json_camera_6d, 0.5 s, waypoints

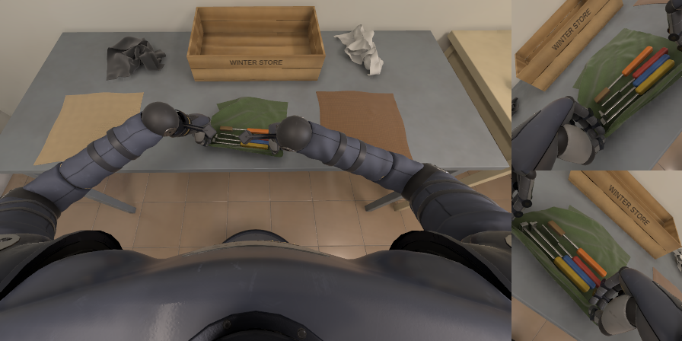R 58 -64 638, 0 52 85, -6 -85 52, 0, tips 16 42 122, 21 56 124, 4 57 124, -12 54 121, -28 56 109. L -162 -91 650, 0 52 85, -28 82 -50, 0, tips 16 -43 121, 21 -56 124, 4 -57 124, -13 -54 121, -28 -57 109. Base. Head 0 66. Camera 598, 0 -41 -91
{"right": {"position": [0.058, -0.064, 0.638], "rotation": [-0.998, 0.051, -0.034, -0.061, -0.853, 0.518], "gripper": 0.000, "thumb": [0.016, 0.042, 0.122], "index": [0.021, 0.056, 0.124], "middle": [0.004, 0.057, 0.124], "ring": [-0.012, 0.054, 0.121], "little": [-0.028, 0.056, 0.109]}, "left": {"position": [-0.162, -0.091, 0.650], "rotation": [0.961, 0.235, -0.143, -0.275, 0.821, -0.500], "gripper": 0.000, "thumb": [0.016, -0.043, 0.121], "index": [0.021, -0.056, 0.124], "middle": [0.004, -0.057, 0.124], "ring": [-0.013, -0.054, 0.121], "little": [-0.028, -0.057, 0.109]}, "base": [0.000, 0.000, 0.000], "head": [0.001, 1.150]}

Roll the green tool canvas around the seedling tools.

{"right": {"position": [0.063, -0.091, 0.639], "rotation": [-0.997, 0.063, -0.050, -0.080, -0.764, 0.640], "gripper": 0.000, "thumb": [0.016, 0.045, 0.121], "index": [0.021, 0.054, 0.123], "middle": [0.004, 0.057, 0.124], "ring": [-0.012, 0.055, 0.121], "little": [-0.028, 0.057, 0.109]}, "left": {"position": [-0.162, -0.120, 0.646], "rotation": [0.953, 0.235, -0.191, -0.303, 0.730, -0.613], "gripper": 0.000, "thumb": [0.016, -0.044, 0.121], "index": [0.021, -0.054, 0.123], "middle": [0.004, -0.058, 0.124], "ring": [-0.013, -0.054, 0.121], "little": [-0.028, -0.057, 0.109]}, "base": [0.000, 0.000, 0.000], "head": [0.000, 1.150]}
